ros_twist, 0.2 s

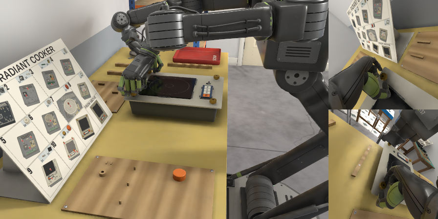R 500 -105 70, 0 1 -100, -98 19 0, 22, tips 17 21 106, 17 73 108, 7 44 74, -10 40 66, -22 39 60. L 502 103 71, 1 0 -100, -52 -86 0, 22, tips 17 -21 106, 16 -73 108, 6 -44 74, -10 -40 66, -22 -39 60. Base. Camera 230 984 506, 16 -87 -47, -98 -18 0

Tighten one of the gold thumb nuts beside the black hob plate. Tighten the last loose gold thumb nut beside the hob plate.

right_twist: {linear: {x: -0.002, y: 0.003, z: -0.006}, angular: {x: 0.00, y: 0.00, z: 0.00}}
right_gripper: {position: 0.022}
right_thumb: {thumb_x: 0.000, thumb_y: 0.000, thumb_z: 0.000}
right_index: {index_x: 0.000, index_y: 0.000, index_z: 0.000}
right_middle: {middle_x: 0.000, middle_y: 0.000, middle_z: 0.000}
right_ring: {ring_x: 0.000, ring_y: 0.000, ring_z: 0.000}
right_little: {little_x: 0.000, little_y: 0.000, little_z: 0.000}
left_twist: {linear: {x: -0.001, y: -0.003, z: -0.004}, angular: {x: 0.00, y: 0.00, z: 0.00}}
left_gripper: {position: 0.022}
left_thumb: {thumb_x: 0.000, thumb_y: 0.000, thumb_z: 0.000}
left_index: {index_x: 0.000, index_y: 0.000, index_z: 0.000}
left_middle: {middle_x: 0.000, middle_y: 0.000, middle_z: 0.000}
left_ring: {ring_x: 0.000, ring_y: 0.000, ring_z: 0.000}
left_little: {little_x: 0.000, little_y: 0.000, little_z: 0.000}
cmd_vel: {linear: {x: 0.000, y: 0.000}, angular: {z: 0.00}}
